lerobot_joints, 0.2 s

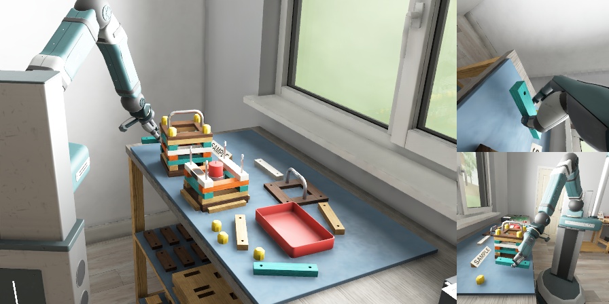R joints 19 46 109 -22 -47, 630 -209 69, 16 -52 -84, 96 29 0, 12, tips 14 28 124, 15 65 125, 7 45 63. Torso joints 663. Base. Camera -1038 -483 714, 92 1 -38, 2 -100 3
{"j1.pos": 18.8, "j2.pos": 45.7, "j3.pos": 108.6, "j4.pos": -22.1, "j5.pos": -46.6, "grip.pos": 13, "thumb_x.pos": 14.4, "thumb_y.pos": 27.7, "thumb_z.pos": 124.0, "index_x.pos": 15.1, "index_y.pos": 65.0, "index_z.pos": 125.2, "middle_x.pos": 6.6, "middle_y.pos": 44.6, "middle_z.pos": 62.9, "t1.pos": 662.7, "forward.pos": 0.0, "left.pos": 0.0, "turn_left.pos": 0.0}

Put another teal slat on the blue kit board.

{"j1.pos": 18.7, "j2.pos": 49.7, "j3.pos": 107.3, "j4.pos": -24.9, "j5.pos": -46.6, "grip.pos": 0, "thumb_x.pos": 16.0, "thumb_y.pos": 43.5, "thumb_z.pos": 119.3, "index_x.pos": 17.4, "index_y.pos": 50.1, "index_z.pos": 120.7, "middle_x.pos": 6.6, "middle_y.pos": 44.6, "middle_z.pos": 62.8, "t1.pos": 662.8, "forward.pos": 0.0, "left.pos": 0.0, "turn_left.pos": 0.0}
